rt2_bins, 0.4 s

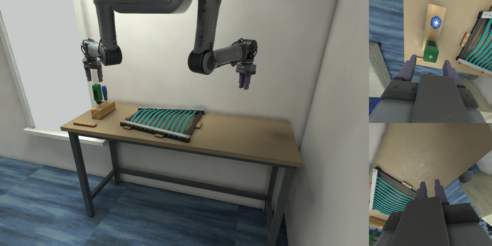R 301 -392 286, 0 0 -100, -61 -79 0, 23. L 278 535 261, 0 0 -100, 3 -100 1, 70. Base. Camera -970 -414 641, 87 25 -42, 27 -96 0

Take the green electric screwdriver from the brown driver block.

0 128 128 128 128 128 128 191 129 127 108 130 129 126 65 128 128 128
